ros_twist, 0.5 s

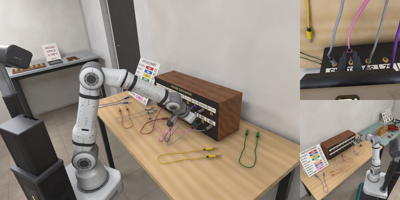R 449 -410 84, 51 -27 -82, 48 88 1, 12. Base. Camera -424 -698 682, 77 48 -43, 48 -87 -11

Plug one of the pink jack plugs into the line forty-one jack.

twist: {linear: {x: 0.030, y: -0.017, z: 0.006}, angular: {x: 0.02, y: 0.00, z: -0.02}}
gripper: {position: 0.000}
cmd_vel: {linear: {x: 0.000, y: 0.000}, angular: {z: 0.000}}
